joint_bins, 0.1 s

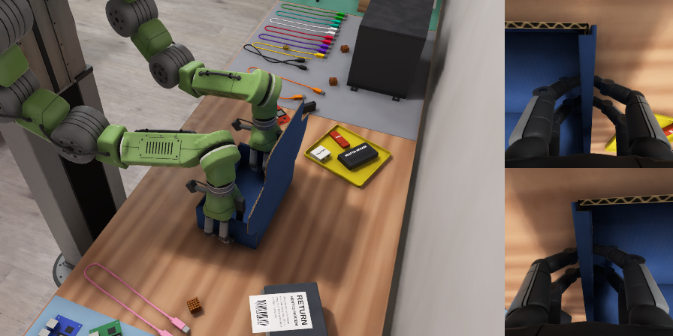R joints -12 -11 61 53 39 -121 -38, 518 -118 23, 8 -3 -100, -2 100 -3, 4, tips 19 -9 141, 18 11 143, -18 12 143, -18 -8 142. L joints -12 -6 45 70 46 -132 -30, 513 121 30, 9 3 -100, -2 100 3, 8, tips 19 9 143, 18 -15 146, -18 -14 146, -18 10 144. Torso joints 754. Base. Camera 827 -660 891, -29 63 -72, 90 44 3

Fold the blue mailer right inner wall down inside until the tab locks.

128 128 128 128 128 128 128 0 128 128 128 128 128 128 128 128 128 128 127 129 128 125 140 126 137 115 137 34 128 133 130 128 124 129 128 125 128 128 133 129 128 128 128 128
